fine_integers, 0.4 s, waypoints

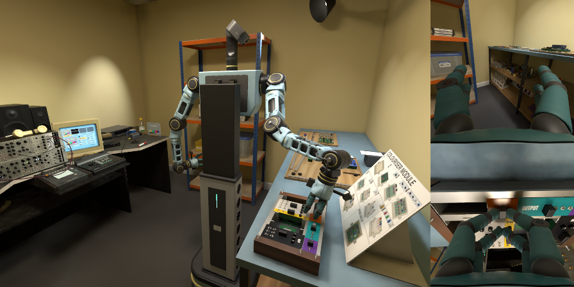R -318 -465 923, -2 26 -97, -100 5 3, 7, tips 19 -11 130, 19 12 131, -19 6 130, -19 -6 130. L 204 261 848, 83 -54 10, -55 -84 4, 112, tips 19 66 131, 19 -66 131, -19 -66 131, -19 66 131. Base. Camera -1104 -463 1401, 86 43 -28, 44 -90 -2
-31845,-46497,92292,-20386,21478,3001,692,1852,-1068,13048,1857,1243,13111,-1857,577,13026,-1857,-557,13043,20415,26069,84751,17854,-4940,19486,11170,1857,6608,13106,1857,-6601,13108,-1857,-6603,13107,-1857,6609,13104,0,0,0

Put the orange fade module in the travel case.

-31770,-46463,92310,-20387,21432,3014,1612,1851,-1513,13035,1857,1643,13111,-1857,977,13026,-1857,-957,13043,20427,26049,84761,17856,-4941,19484,11170,1857,6610,13104,1857,-6606,13105,-1857,-6607,13105,-1857,6614,13101,-9,13,-1
